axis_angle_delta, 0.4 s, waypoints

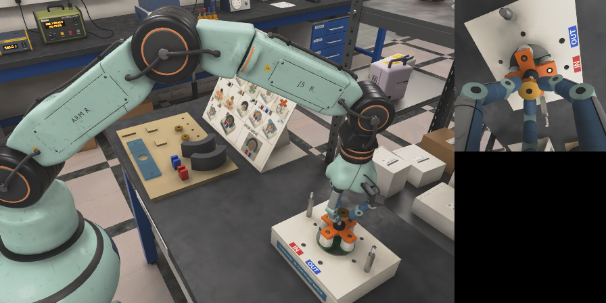R 431 -446 152, 0 0 -100, -43 90 0, 23, tips 0 -20 146, 16 9 146, -17 9 146. Base. Camera -112 -650 691, 58 58 -58, 70 -72 -3

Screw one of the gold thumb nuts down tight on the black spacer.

position: -0.1 0.1 -0.2; rotation: -0.90 -0.13 -0.41 0.2; gripper: 0.8; thumb: 0.0 1.2 -0.6; index: -1.4 -0.9 -0.8; middle: 1.4 -0.9 -0.7
base: 0.0 0.0 0.0
